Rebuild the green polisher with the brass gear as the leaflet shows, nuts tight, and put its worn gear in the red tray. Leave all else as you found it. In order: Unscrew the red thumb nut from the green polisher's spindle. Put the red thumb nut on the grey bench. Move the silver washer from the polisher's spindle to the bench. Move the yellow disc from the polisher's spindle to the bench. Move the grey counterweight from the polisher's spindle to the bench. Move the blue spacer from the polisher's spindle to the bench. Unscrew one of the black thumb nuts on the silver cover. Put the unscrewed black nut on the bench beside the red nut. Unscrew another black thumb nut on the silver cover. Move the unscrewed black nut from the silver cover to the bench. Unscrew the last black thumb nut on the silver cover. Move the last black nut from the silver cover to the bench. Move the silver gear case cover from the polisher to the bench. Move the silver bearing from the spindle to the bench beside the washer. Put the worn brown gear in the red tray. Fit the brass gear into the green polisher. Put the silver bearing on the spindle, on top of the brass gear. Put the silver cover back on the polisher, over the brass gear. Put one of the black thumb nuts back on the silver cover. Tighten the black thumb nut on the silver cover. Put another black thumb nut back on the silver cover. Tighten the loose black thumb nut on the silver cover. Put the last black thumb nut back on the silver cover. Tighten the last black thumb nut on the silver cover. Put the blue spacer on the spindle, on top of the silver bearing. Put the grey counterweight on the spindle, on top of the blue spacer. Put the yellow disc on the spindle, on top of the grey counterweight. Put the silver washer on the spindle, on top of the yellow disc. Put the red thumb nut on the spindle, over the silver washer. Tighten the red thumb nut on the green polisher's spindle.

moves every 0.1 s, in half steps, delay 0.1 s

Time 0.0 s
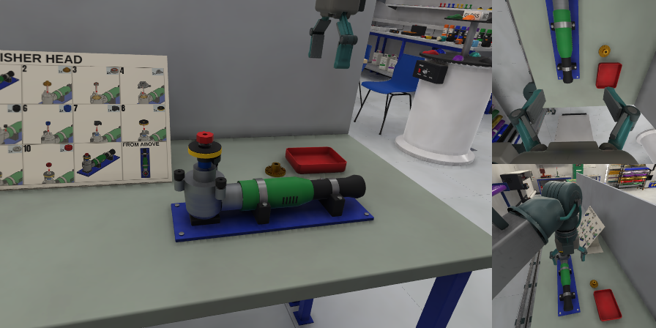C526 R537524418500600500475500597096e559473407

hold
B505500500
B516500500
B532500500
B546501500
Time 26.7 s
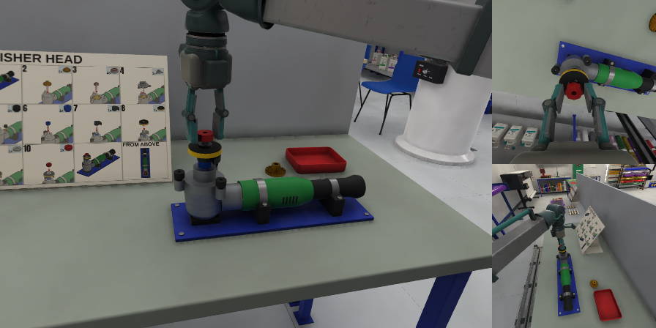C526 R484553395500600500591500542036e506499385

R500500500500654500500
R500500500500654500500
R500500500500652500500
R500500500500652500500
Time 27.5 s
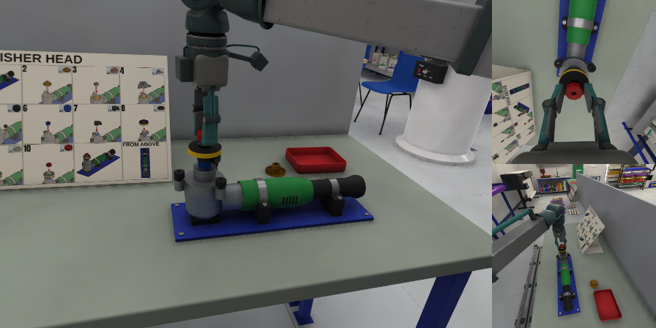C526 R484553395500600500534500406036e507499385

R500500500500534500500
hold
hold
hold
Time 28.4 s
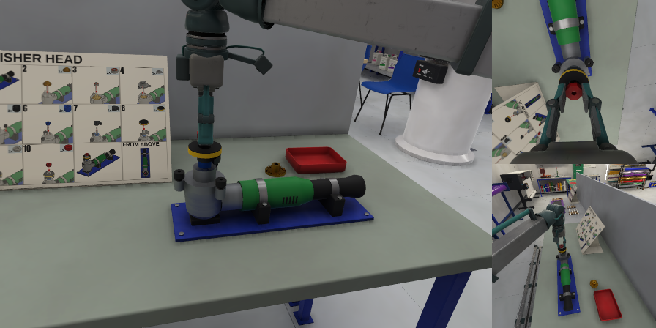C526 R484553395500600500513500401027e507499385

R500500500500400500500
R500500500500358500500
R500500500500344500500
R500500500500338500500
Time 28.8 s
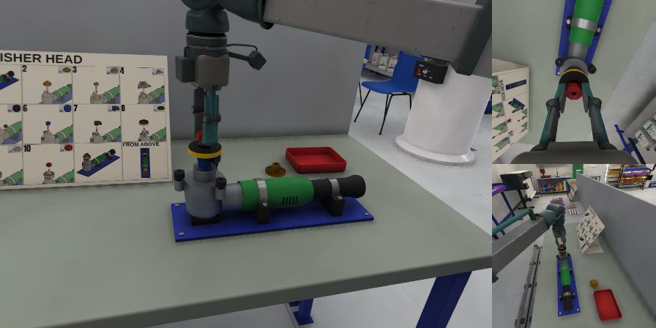C526 R484553395500600500559500420027e507499385

R500500500500336500500
R500500500500336500500
R500500500500336500500
R500500500500336500500
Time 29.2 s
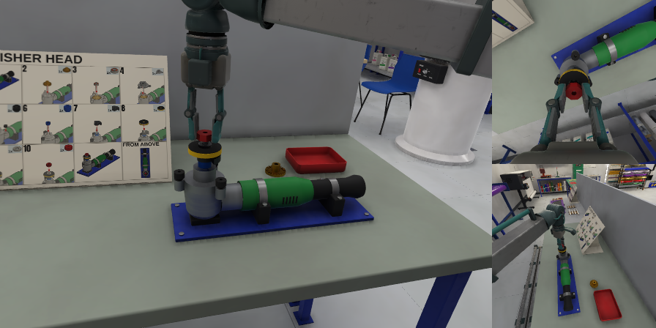C526 R484553395500600500600500496027e507498385

R500500500500336500500
R500500500500336500500
R500500500500336500500
R500500500500336500500
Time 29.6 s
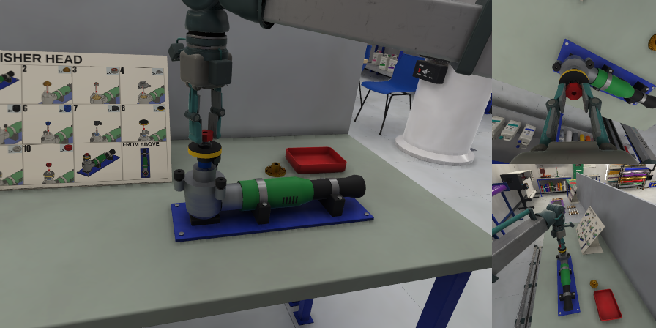C526 R484553395500600500566500575027e507498385

R500500500500336500500
R500500500500336500500
R500500500500336500500
R500500500500336500500
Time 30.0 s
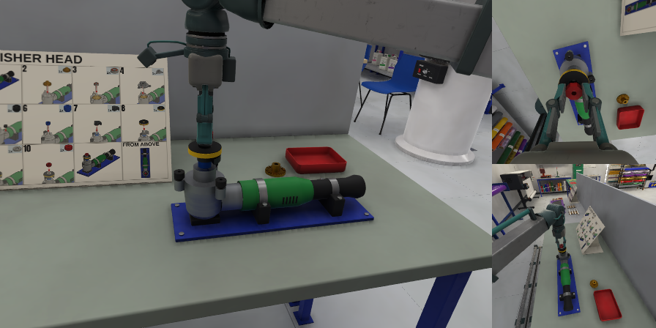C526 R484553395500600500482500598027e506498385

R500500500500336500500
R500500500501336501500
R500500500501336501500
R500500500500336500500
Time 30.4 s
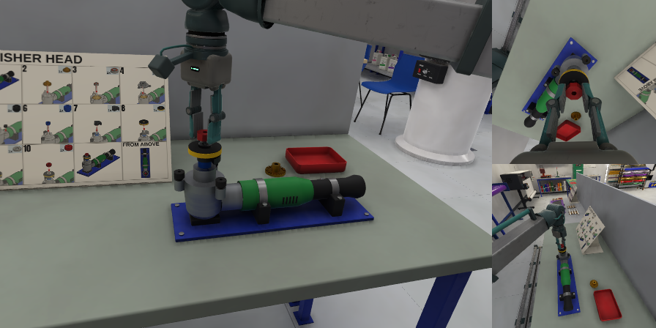C526 R484553395500600500412500547027e506498385

R500500500500336500500
R500500500500336500500
R500500500500342500500
R500500500500374500500
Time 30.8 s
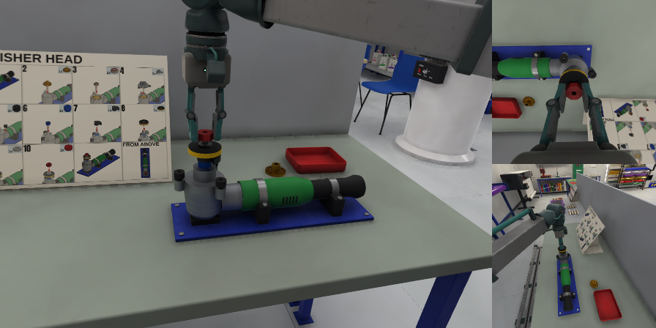C526 R484553395500600500408500461027e506498385

R500500500500412500510
R500500500500452500509
hold
hold
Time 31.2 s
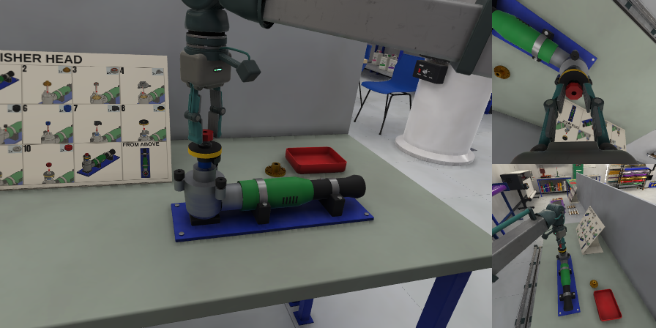C526 R484553395500600500437500422036e506498385

hold
hold
R500500500500550500500
R500500500500598500500
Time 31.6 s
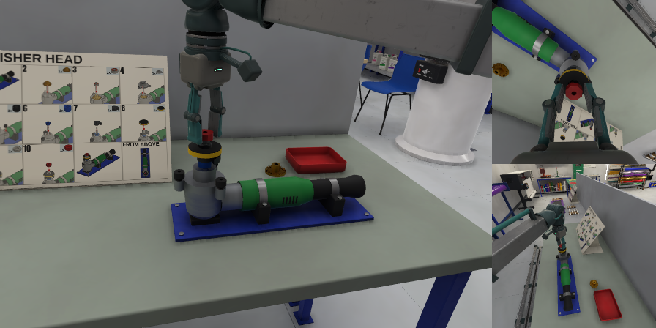C526 R484553395500600500438500422036e506498385

R500500500500638500500
R500500500500654500500
R500500500500658500500
R500500500500660500500
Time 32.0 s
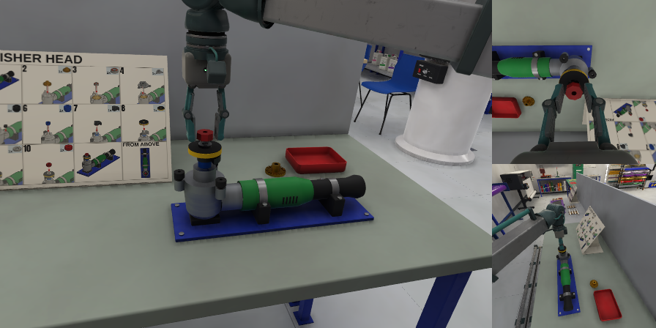C526 R484553395500600500402500481036e506498385

R500500500500660500500
R500500500500660500500
R500500500500662500500
R500500500500662500500
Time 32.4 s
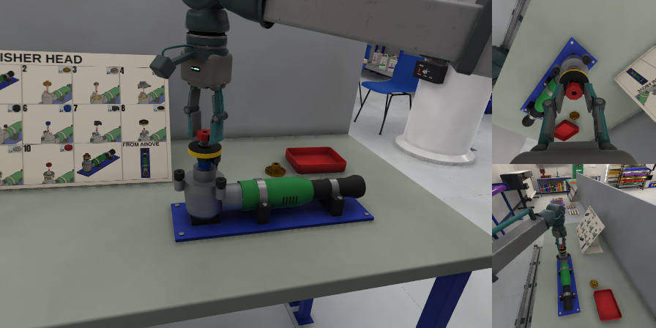C526 R484553395500600500423500564036e507498385

R500500500500662500500
R500500500500660500500
R500500500500660500500
R500500500500660500500
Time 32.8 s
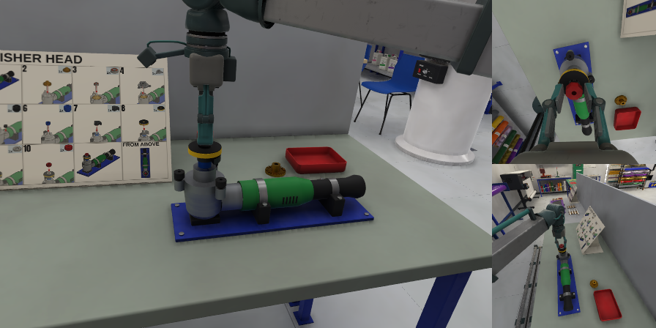C526 R484553395500600500500500600036e507498385

R500500500500660500500
R500500500500660500500
R500500500500660500500
R500500500500654500500
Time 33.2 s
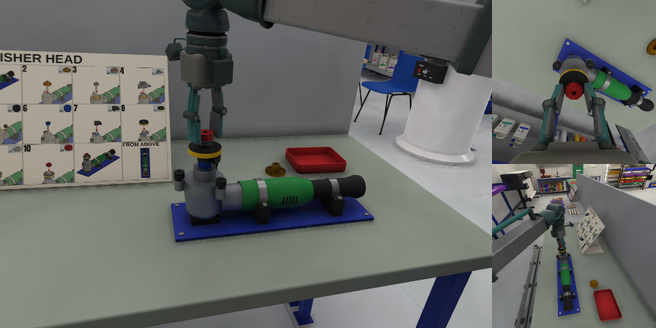C526 R484553395500600500577500564036e507498385

R500500500500618500500
R500500500499574501500
hold
R500500500500512500488
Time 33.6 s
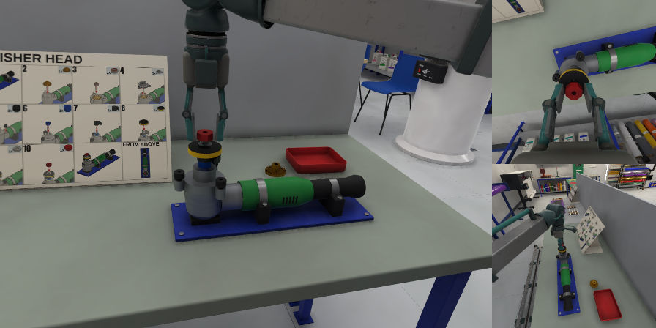C526 R484553395500600500600500506036e507498385

R500500500500504500500
hold
hold
hold
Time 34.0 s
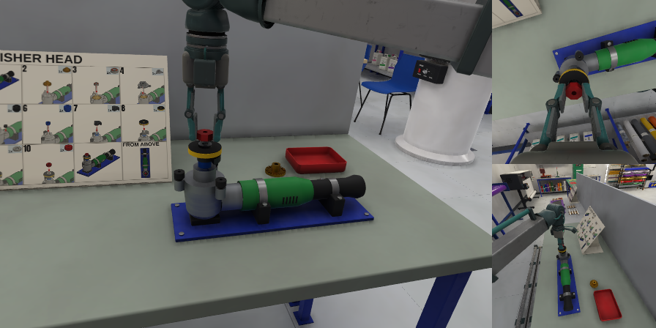C526 R484553395500600500600500504027e507498385

hold
R500500500500492500496
R500500500500454500500
R500500500500410500500
R500500500500374500500
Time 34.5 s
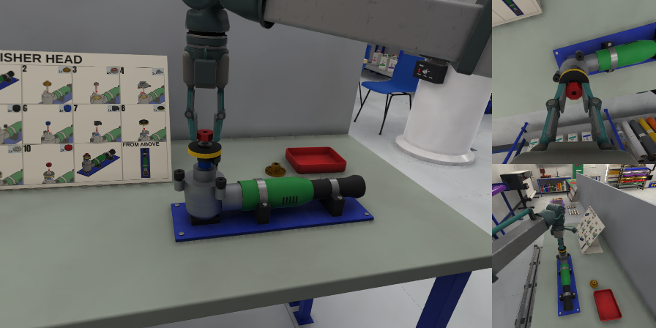C526 R484553395500600500599500516027e507498385

R500500500500358500500
R500498500500352500500
R500498500500352500500
R500498500500350500500
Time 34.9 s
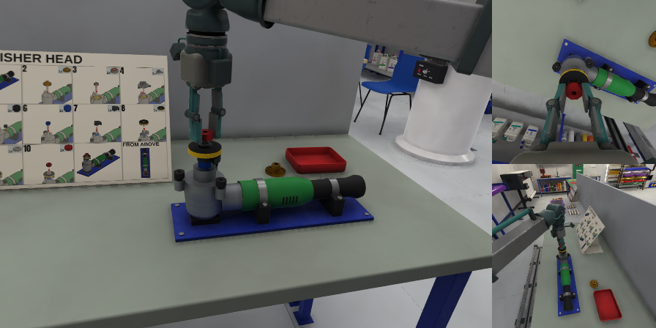C526 R484553395500600500569500573027e507498385

R500498500500350500500
R500498500500350500500
R500498500500350500500
R500498500500350500500
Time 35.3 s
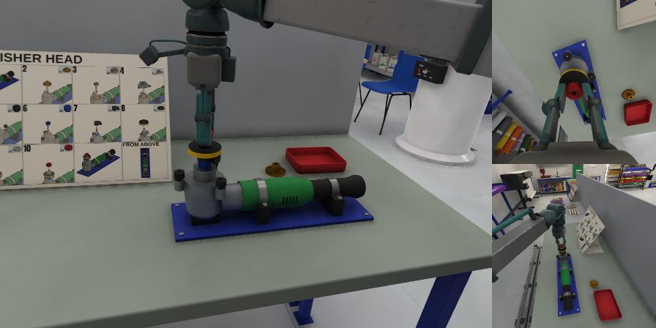C526 R484553395500600500494500600027e507498385

R500498500500350500500
R500496500500350500500
R500496500500350500500
R500496500501350501500
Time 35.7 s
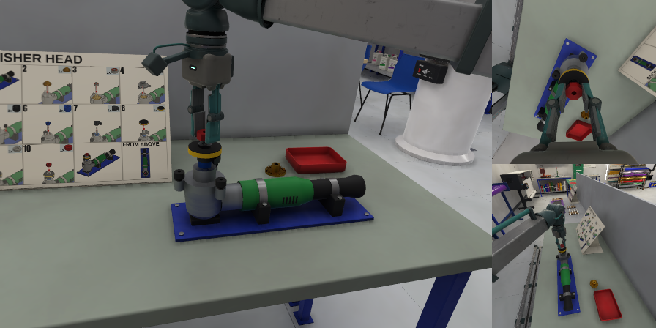C526 R484553395500600500423500564027e506498385

R500496500500358500500
R500496500500396500500
R500496500500440500500
hold
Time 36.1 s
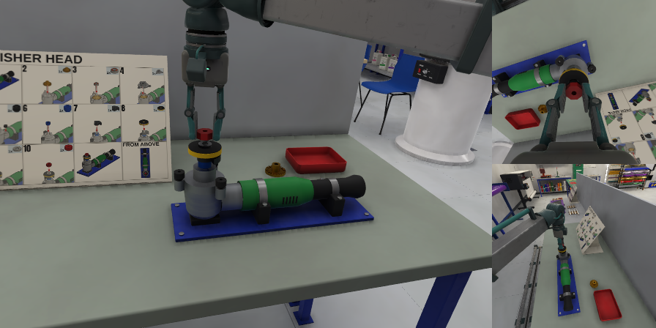C526 R484552395500600500401500488027e506498385

hold
hold
hold
R499480499500502500500
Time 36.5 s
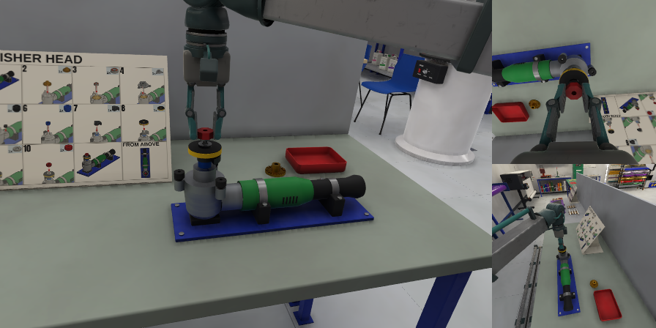C526 R484552395500600500402500482027e506498385

R493462493500510500500
R475454471500538500500
R451462447500574500500
R428478420500608500500
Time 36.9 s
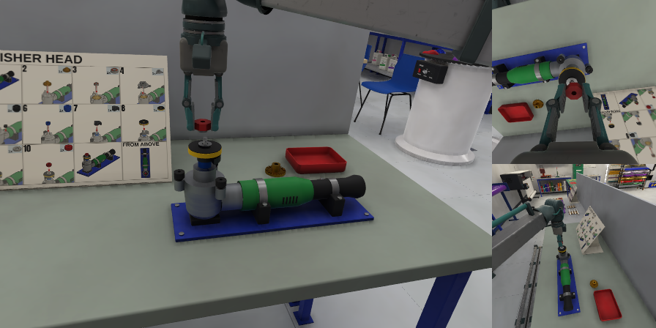C526 R481546392500600500400500498027e504492382

R410490404500632500500
R403498394500646500500
R400502391499652501500
R400510391499654501500
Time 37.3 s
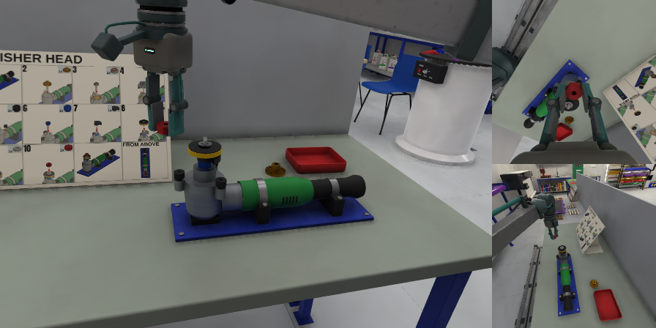C526 R466545376500600500426500567027e490491368

R401518392499652501500
R406540397500644500500
R413562404500634500500
R426590418500612500500
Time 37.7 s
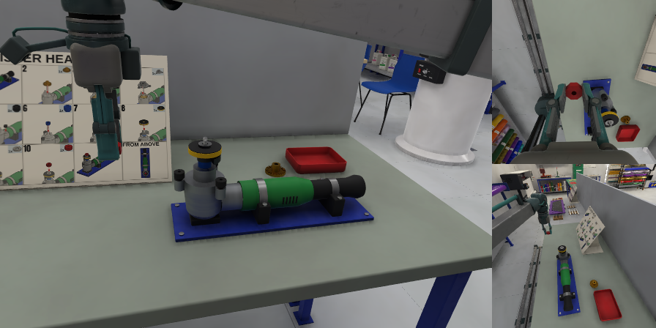C526 R453549361500600500487500599027e479493357

R443612438499590501500
R463630458499562501500
R476640476499540501500
R489642486
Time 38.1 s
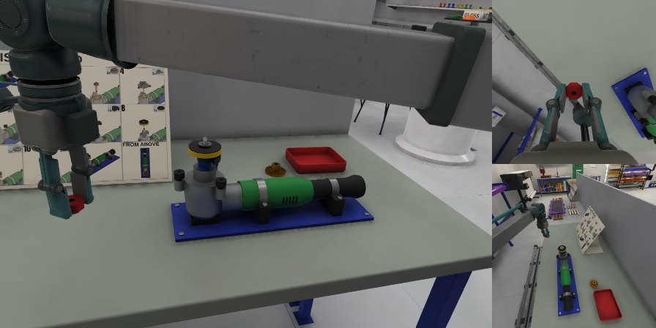C526 R444566351500600500535500594027e469508347

R496638493
R497618497
R500596500
R500570500
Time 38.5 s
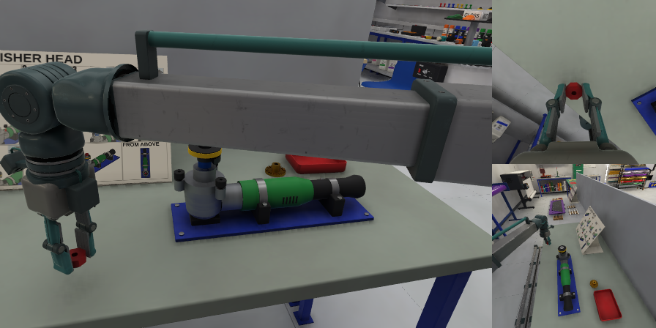C526 R443587350500600500540500592027e467527346

R500548500
R500528500
R500514500
hold
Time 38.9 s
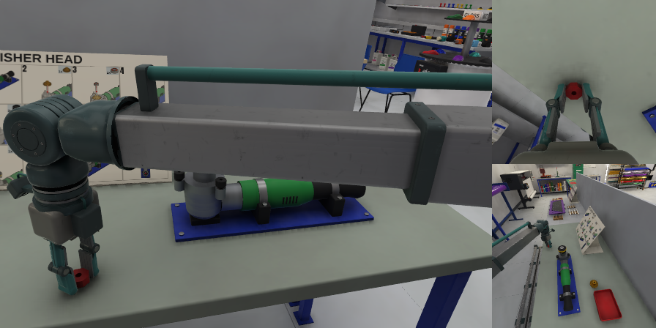C526 R443595350500600500540500592027e467536346

hold
R500502500500500500511
hold
hold
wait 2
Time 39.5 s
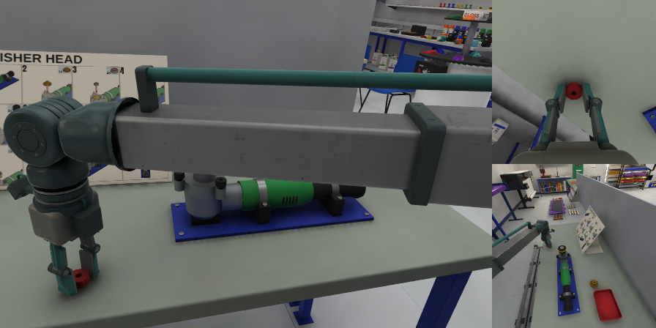C526 R443596350500600500540500592032e467537346

hold
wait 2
R500476500
R500446500500500500497
R500408500
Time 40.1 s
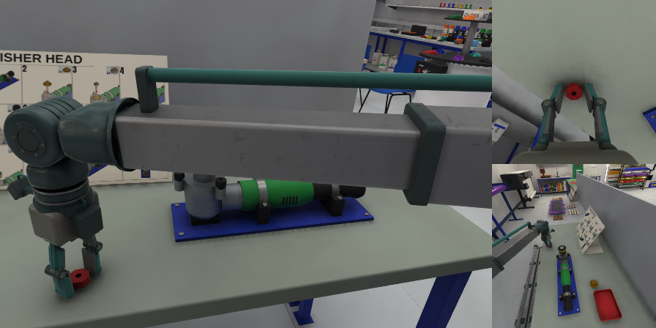C526 R443595350500600500540500592038e467536346

R503380500
R504362504
R508354509
R519356520500496500500
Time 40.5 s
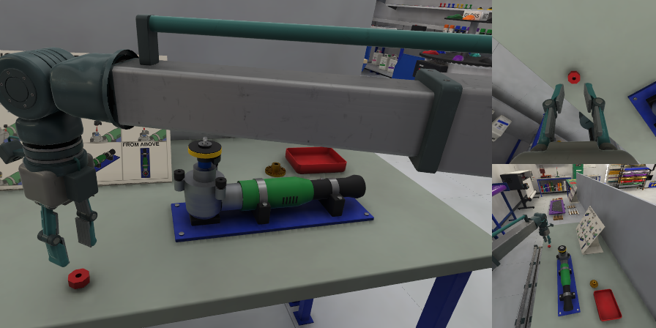C526 R443578350500600500540500592035e467521346

R532364533500494500500
R550380555500490500500
R567398572500486500500
R582428591501484499500
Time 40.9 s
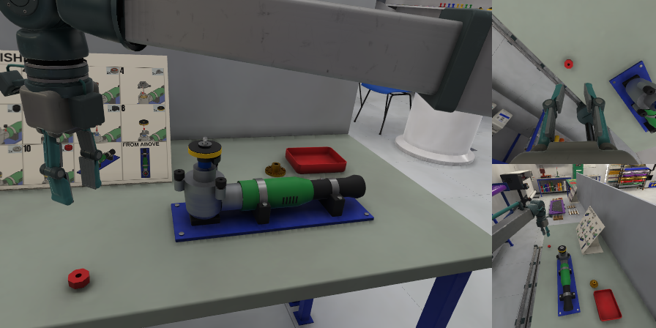C526 R447556355499600500538500593035e472501350

R593452599501482499500
R597474606501482499500
R600486609500480500500
R601496611500480500500
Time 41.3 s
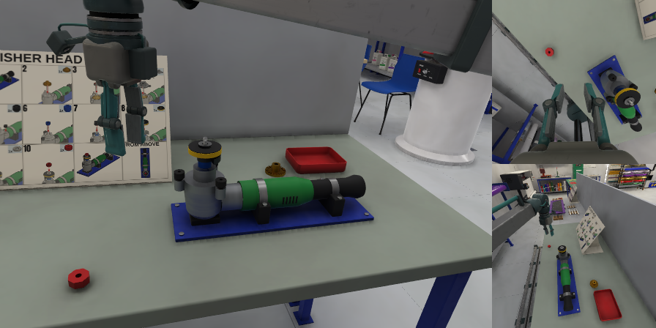C526 R460546369500600500529500596035e485493363

R600500609500480500500
R593508599500482500500
R582518588500484500500
R557536562501488499500
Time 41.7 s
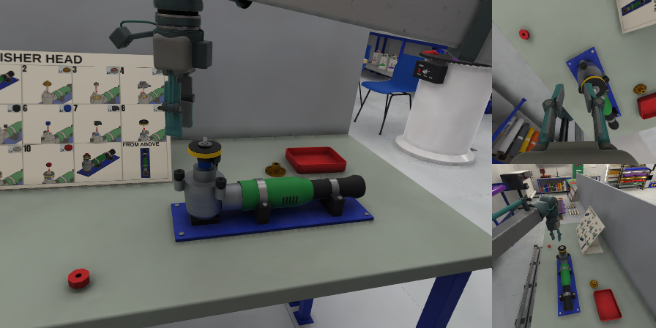C526 R476546387499600500518500598035e500492378

R532550536
R512552516
R504544504
R501528501500500500500
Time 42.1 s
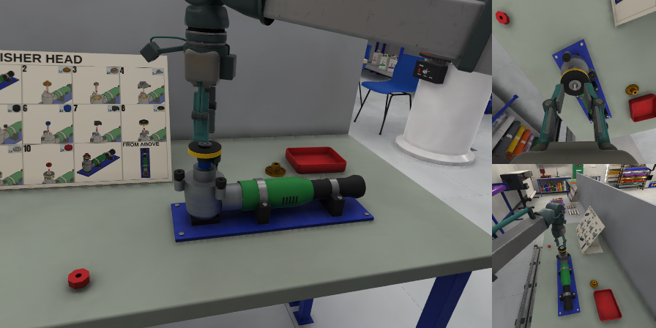C526 R484553395500600500513500599035e506498385

hold
hold
hold
hold
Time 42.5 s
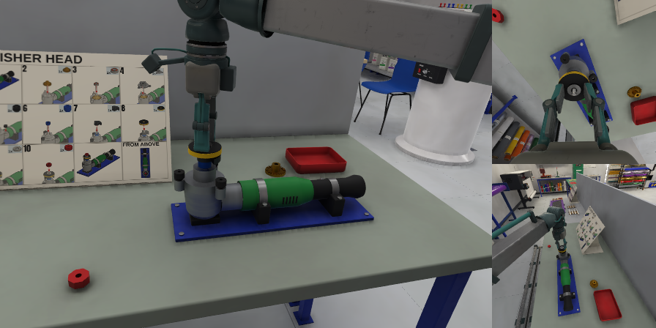C526 R484556395500600500513500599035e507501385

R500500500500500500484
hold
hold
hold
hold
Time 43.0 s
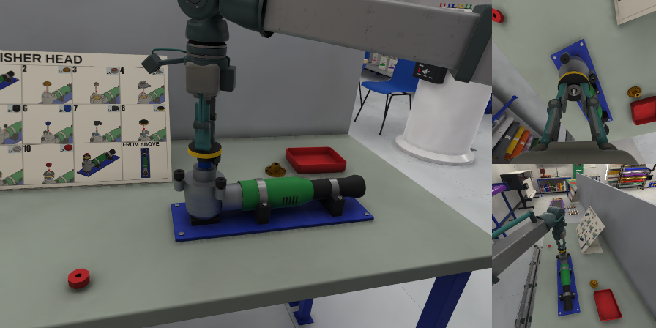C526 R484556395500600500513500599022e507501385

hold
R500490500500500500496
R500472500
R503454494
R509442489
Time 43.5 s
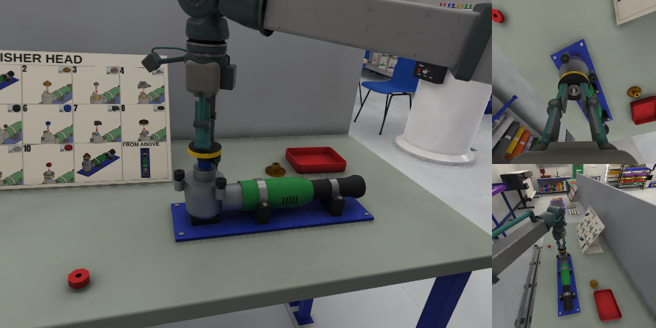C526 R484555395500600500513500599022e507500385

R522450468
R543468441
R561494416
R571520404
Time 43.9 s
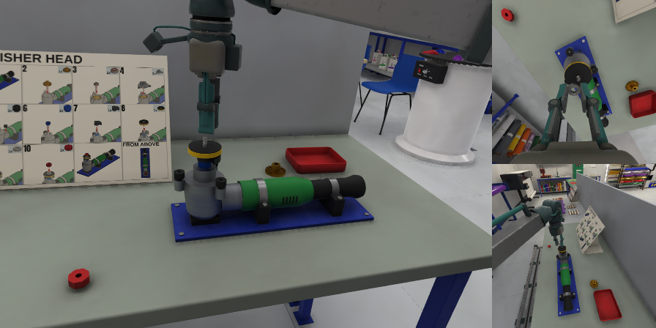C526 R488547389500600500513500599022e512493378

R571546404
R564570411
R552594427
R539610446
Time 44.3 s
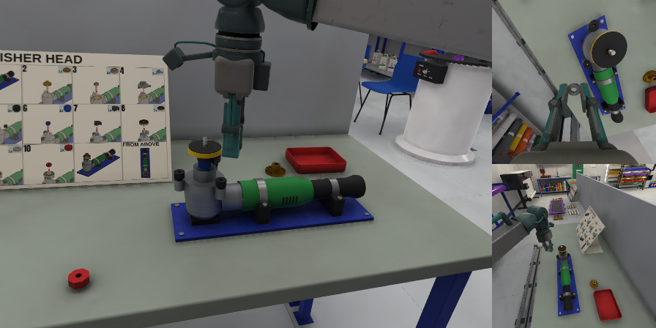C526 R497552376500600500513500599022e521498367

R526624464
R515630478
R507632490
R503628497
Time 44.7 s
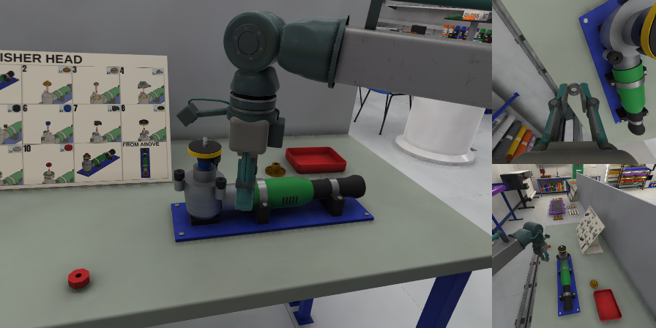C526 R503571369500600500513500599022e526514360

R500614500
R500592500
R500568500
R501548499
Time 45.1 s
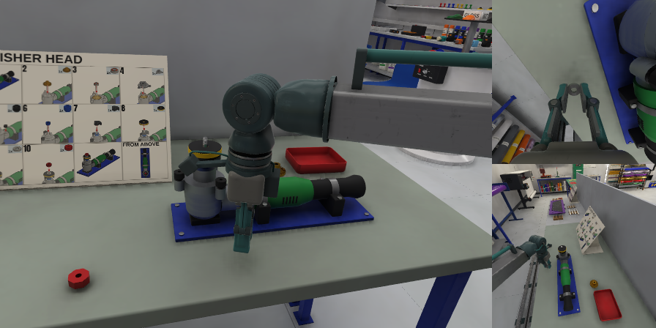C526 R503590368500600500513500599022e527531360

R500532500
hold
hold
hold
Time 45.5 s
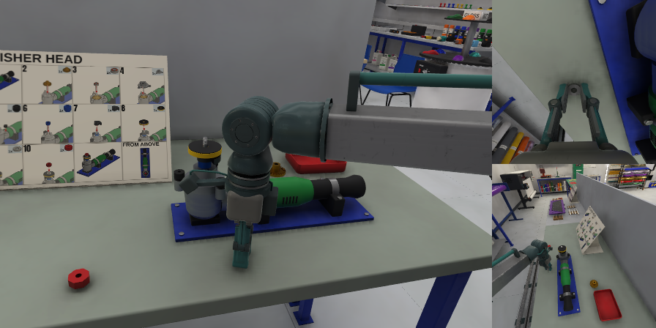C526 R503596368500600500513500599022e527537360

R500504500500500500513
hold
hold
hold
